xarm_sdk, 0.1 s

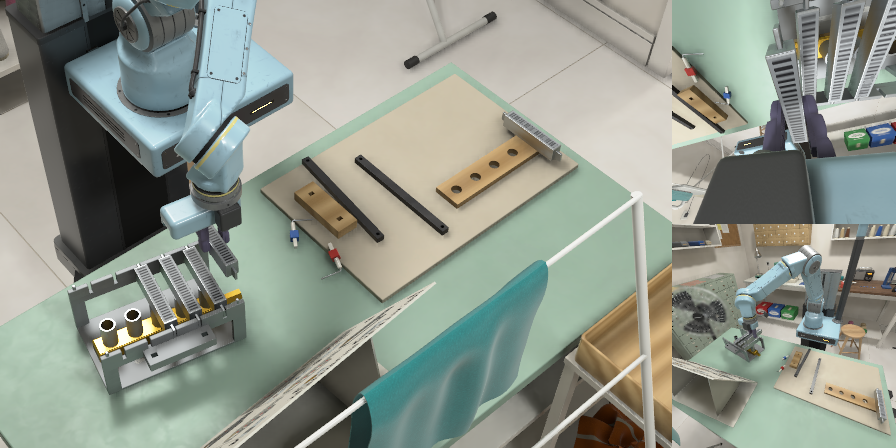R 542 -222 153, 0 0 -100, -17 -99 0, 19. Camera 1408 -803 1369, -48 45 -75, 66 75 3
arm.set_servo_cartesian([541.7, -222.5, 152.6, -179.8, 0.0, -9.5])
arm.set_gripper_position(223)

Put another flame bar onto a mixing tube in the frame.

arm.set_servo_cartesian([534.3, -282.1, 158.6, -179.8, 0.0, -10.5])
arm.set_gripper_position(0)
